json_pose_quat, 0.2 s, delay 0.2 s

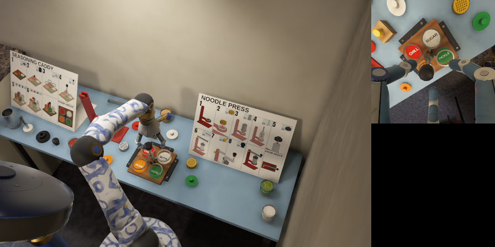R 526 70 942, 1 0 -100, -99 -12 -1, 62, tips 0 -40 147, 34 19 147, -33 20 147. Base. Camera -314 -253 2195, 60 13 -79, 14 -99 -5
{"arm": {"position": [0.526, 0.070, 0.942], "rotation": [0.001, -0.748, 0.664, -0.004], "gripper": 0.062, "thumb": [0.000, -0.040, 0.147], "index": [0.034, 0.019, 0.147], "middle": [-0.033, 0.020, 0.147]}, "base": [0.000, 0.000, 0.000]}

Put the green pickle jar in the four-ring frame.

{"arm": {"position": [0.509, -0.024, 0.940], "rotation": [0.000, -0.748, 0.664, -0.003], "gripper": 0.068, "thumb": [0.000, -0.041, 0.147], "index": [0.036, 0.021, 0.147], "middle": [-0.035, 0.021, 0.147]}}
